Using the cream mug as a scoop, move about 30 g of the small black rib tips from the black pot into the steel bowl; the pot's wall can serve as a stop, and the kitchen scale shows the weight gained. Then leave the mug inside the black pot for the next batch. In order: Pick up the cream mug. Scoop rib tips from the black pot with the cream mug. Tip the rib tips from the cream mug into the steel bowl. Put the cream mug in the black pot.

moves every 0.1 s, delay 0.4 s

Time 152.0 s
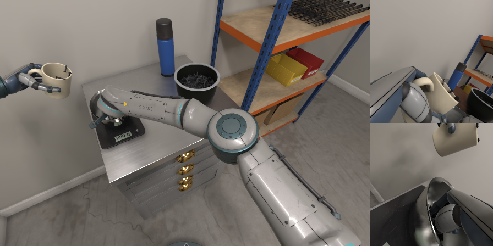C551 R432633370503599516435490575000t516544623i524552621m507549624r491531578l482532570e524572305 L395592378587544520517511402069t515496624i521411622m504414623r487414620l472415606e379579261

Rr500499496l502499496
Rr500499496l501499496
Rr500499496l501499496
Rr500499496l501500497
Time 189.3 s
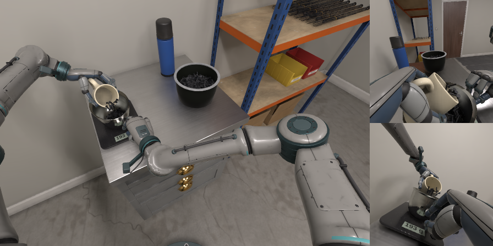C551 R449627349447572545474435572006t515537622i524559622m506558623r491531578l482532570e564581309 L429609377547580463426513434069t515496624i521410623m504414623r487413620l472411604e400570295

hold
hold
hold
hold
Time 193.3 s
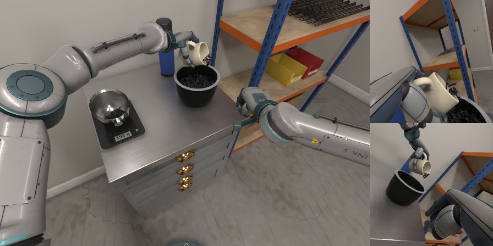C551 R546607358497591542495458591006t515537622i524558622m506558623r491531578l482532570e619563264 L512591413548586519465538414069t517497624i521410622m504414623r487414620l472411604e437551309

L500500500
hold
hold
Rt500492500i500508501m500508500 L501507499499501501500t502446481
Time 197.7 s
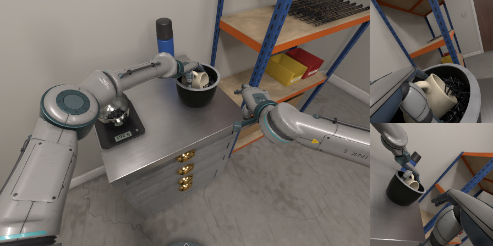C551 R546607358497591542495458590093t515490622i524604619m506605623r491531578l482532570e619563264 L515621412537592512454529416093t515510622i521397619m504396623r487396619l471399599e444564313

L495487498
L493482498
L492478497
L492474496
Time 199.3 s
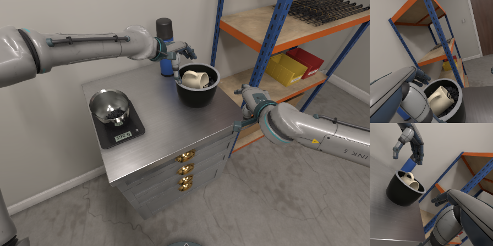C551 R546607358497591542495458590093t515490622i524604619m506605623r491531578l482532570e619563264 L502590389538592513455530416093t515509622i521397619m504396623r487396619l471399599e425533297

hold
hold
hold
hold
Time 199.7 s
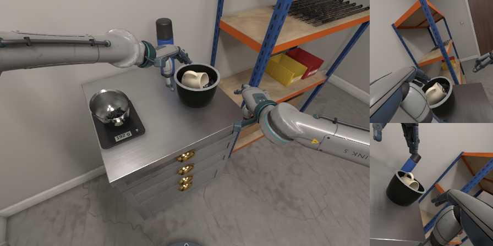C551 R546607358497591542495458590093t515490622i524604619m506605623r491531578l482532570e619563264 L497586375537592512455530416093t515509622i521397619m504396623r487396619l471399599e418524285

hold
hold
L500500500
hold
hold
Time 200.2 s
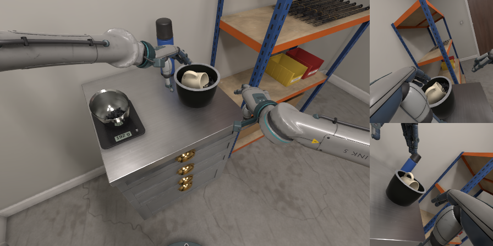C551 R546607358497591542495458590093t515490622i524604619m506605623r491531578l482532570e619563264 L497586375537592512455529416093t515509622i521397619m504396623r487396619l471399599e417524284

hold
hold
hold
hold
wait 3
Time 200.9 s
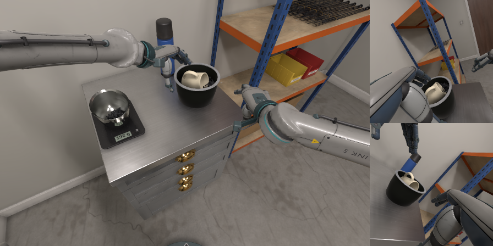C551 R546607358497591542495458590093t515490622i524604619m506605623r491531578l482532570e619563264 L497586375537592512455529416093t515509622i521397619m504396623r487396619l471399599e417524284

hold
hold
hold
hold
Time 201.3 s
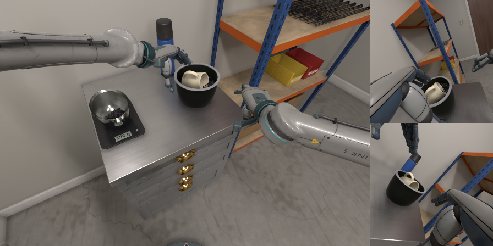C551 R546607358497591542495458590093t515490622i524604619m506605623r491531578l482532570e619563264 L497586375537592512455529416093t515509622i521397619m504396623r487396619l471399599e417524284

hold
hold
hold
hold
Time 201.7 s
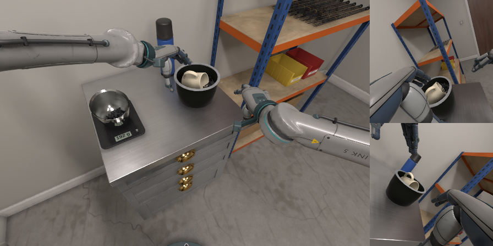C551 R546607358497591542495458590093t515490622i524604619m506605623r491531578l482532570e619563264 L497586375537592512455529416093t515509622i521397619m504396623r487396619l471399599e417524284

done
